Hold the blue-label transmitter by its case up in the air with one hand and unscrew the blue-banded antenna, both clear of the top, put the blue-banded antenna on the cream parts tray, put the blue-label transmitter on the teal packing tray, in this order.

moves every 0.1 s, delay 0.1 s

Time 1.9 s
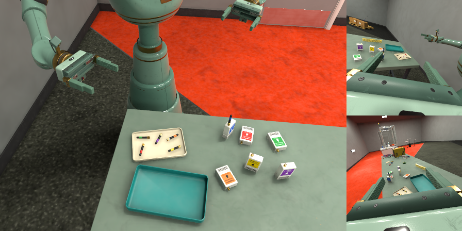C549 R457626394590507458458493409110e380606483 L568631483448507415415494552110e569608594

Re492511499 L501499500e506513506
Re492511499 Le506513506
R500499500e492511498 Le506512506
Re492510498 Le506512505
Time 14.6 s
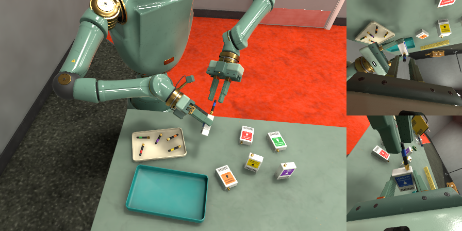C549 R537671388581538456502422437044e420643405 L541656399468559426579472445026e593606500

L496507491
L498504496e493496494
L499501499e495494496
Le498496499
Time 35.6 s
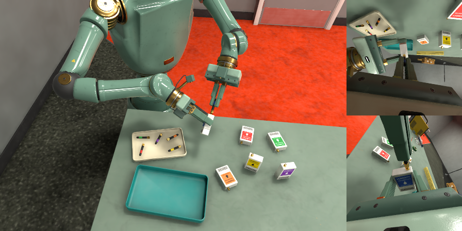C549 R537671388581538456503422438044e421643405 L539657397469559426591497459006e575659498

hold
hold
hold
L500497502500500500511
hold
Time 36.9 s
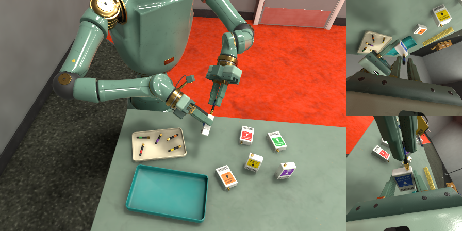C549 R537671388581538456503422438044e421643405 L540657397469559425553446435017e582654499

L500500501483533458500
L499500501483534457500
L499499500483534458500
L500499500483534458500
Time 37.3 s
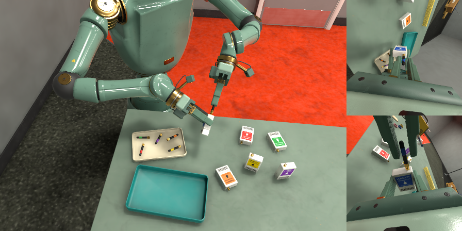C549 R537671388581538456503422438044e421643405 L540657397469559426478420445017e588645500

L500499501483534458500
L500500501483534457500
L499499501482534458500
L499499500483533458500
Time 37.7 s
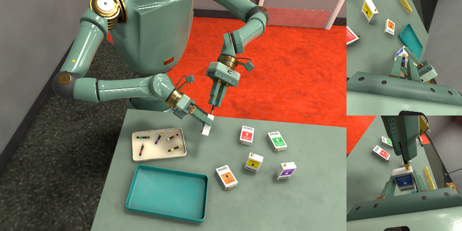C549 R537671388581538456503422438044e421643405 L540657397470559426416446491017e592635500

L500499500483533458500
L500500500483534458500
L500500501483534458500e503474500
L500500501483533458500
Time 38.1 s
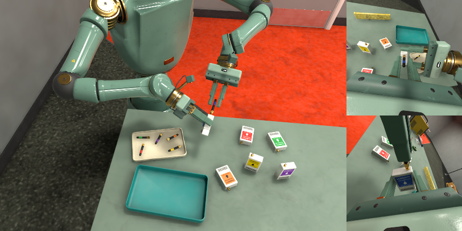C549 R537671388581538456503422438044e421643405 L540657397469559425410507543017e594626499

L499499501483533458500
L498499501483533459500
L499500500483533458500
L500500500483534458500
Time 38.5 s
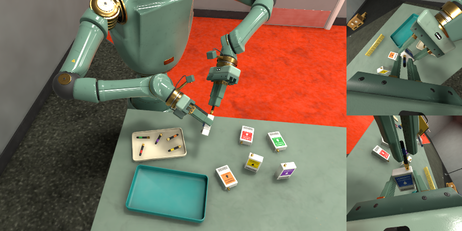C549 R537671388581538456503422438044e421643405 L540657397469559425461564566017e594615499

L500500501483534457500
L499499501483533458500
L499500501483534458500
L500500501484533458500e485469495
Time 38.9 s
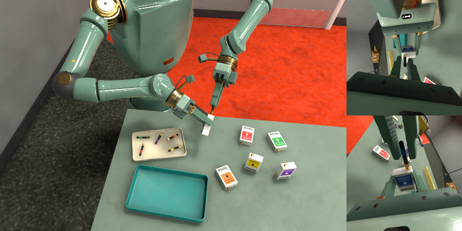C549 R537671388581538456503422438044e421643405 L540657397469558425538580547017e591605498

L500500501483533458500
L499499500483533458500
L500500500483533458500
L500500501483533458500
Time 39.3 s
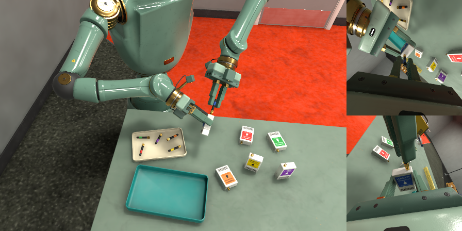C549 R537671388581538456503422438044e421643405 L540657397469559425590543496017e585593496

L500500501483533458500
L499499500483533458500
L499499500487526468500
L500499501493512484500
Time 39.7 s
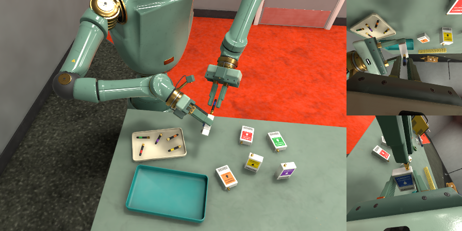C549 R537671388581538456503422438044e421643405 L540657397469559426584480449017e579587494

L500500501498503496500
hold
hold
hold
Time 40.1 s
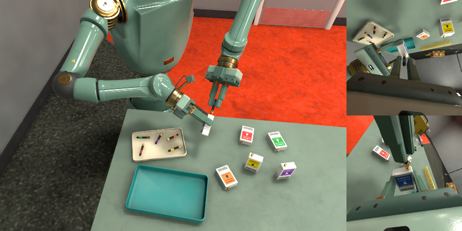C549 R537671388581538456503422438044e421643405 L540658397469559426578472445017e579587494

L500499501500499500483
hold
L500499500500500500500
hold
hold
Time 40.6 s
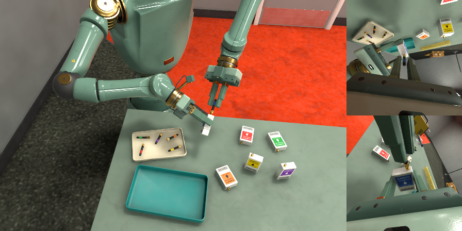C549 R537671388581538456503422438044e421643405 L540657397469559425579472445017e579586494

hold
hold
hold
L499500501504493509500
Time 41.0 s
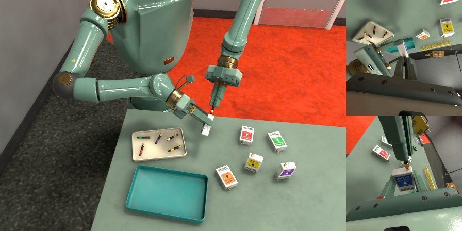C549 R537671388581538456503422438044e421643405 L540657397469559426579472445006e579586494

L499500501511480526500
L499499501515470538500
L500499501517467542500
L500499501517468541500e511513502
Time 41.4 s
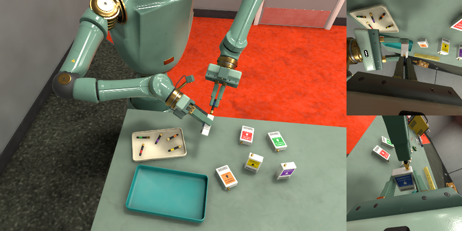C549 R537671388581538456503422438044e420643405 L540657397469559425595515473006e580588495

L499499500517467542500e514517503
L499499500517467542500
L499499500517467542500
L500499500517467541500
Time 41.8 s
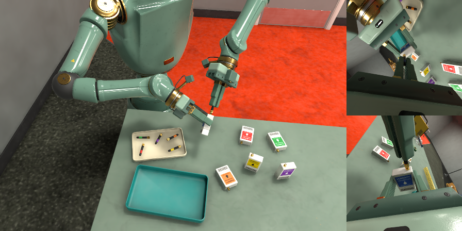C549 R537671388581538456503422438044e420643406 L540657397469559426568568526006e586595496

L499499501517467542500
L499499500516467542500
L499499500516466542500
L500499500517467542500
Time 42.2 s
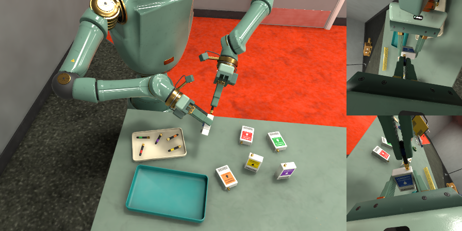C549 R537671388582538456503422438044e420642406 L540658397469559426497578563006e592608498

L499499500517467542500
L499498500516467541500
L499498500516466541500e501522502
L499498500516467541500
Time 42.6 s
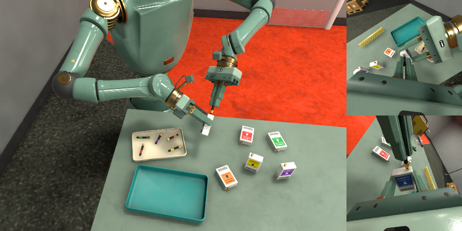C549 R537671388581538456502422437044e420642405 L540658397469559425428537559006e594619499

L500498500517467542500
L500499500517467543500
L500498499516466542500
L499498500517466542500e495521500
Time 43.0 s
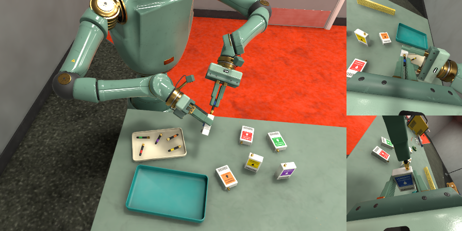C549 R537671388581538456502422437044e420642405 L540658397469559426406471517006e593629500

L500498500517466542500
L500498500517466542500
L500498500516467541500
L500499500516466542500
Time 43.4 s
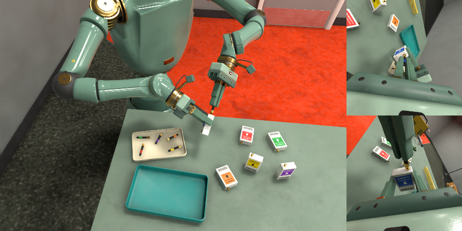C549 R537671388581538456503422437044e421643405 L540658397469560426445425463006e591639500

L500499500517466542500
L500499500517466542500
L500499500517467541500
L500499500517466542500
